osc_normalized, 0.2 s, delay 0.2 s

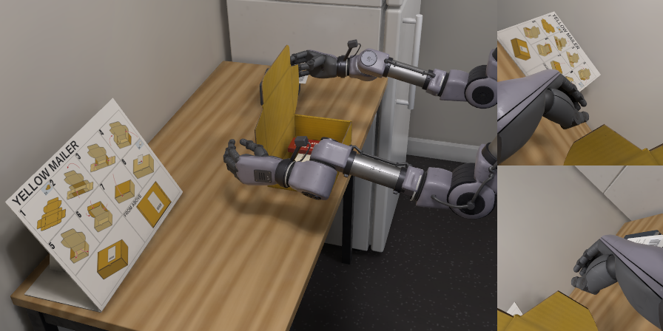R 695 -206 1031, 67 75 0, 75 -67 1, 10, tips 15 34 125, 22 59 126, 5 60 126, -12 60 121, -31 61 109. L 694 211 1027, 67 -74 0, -74 -67 0, 10, tips 15 -34 125, 22 -59 126, 5 -59 125, -12 -60 122, -31 -61 110. Base. Camera 200 1329 1809, 32 -76 -57, -94 -35 -7

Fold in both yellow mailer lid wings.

[-0.030, 0.045, 0.000, 0.001, 0.000, 0.014, 0.79, 0.000, 0.000, 0.000, 0.000, 0.000, 0.000, 0.000, 0.000, 0.000, 0.000, 0.000, 0.000, 0.000, 0.000, 0.000, -0.032, -0.040, 0.004, 0.000, 0.000, 0.000, 0.78, 0.000, 0.000, 0.000, 0.000, 0.000, 0.000, 0.000, 0.000, 0.000, 0.000, 0.000, 0.000, 0.000, 0.000, 0.000, 0.000, 0.000, 0.000]
